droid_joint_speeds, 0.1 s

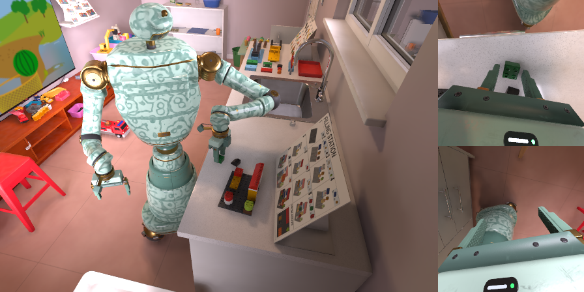R joints 10 20 -15 117 141 149 143, 362 -241 335, 0 0 -100, 0 -100 0, 110. L joints 57 57 -63 133 111 -121 -21, 344 230 457, 0 0 -100, -75 66 -1, 47. Torso joints 348. Base. Camera 1136 41 1196, -75 17 -64, 22 98 1

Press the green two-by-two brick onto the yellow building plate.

[0.00, 0.00, 0.00, 0.00, 0.00, 0.00, 0.00, 0.00, 0.00, 0.00, 0.00, 0.00, 0.00, 0.00, 0.00, 0.57, 0.000, 0.000, 0.000, 0.00]
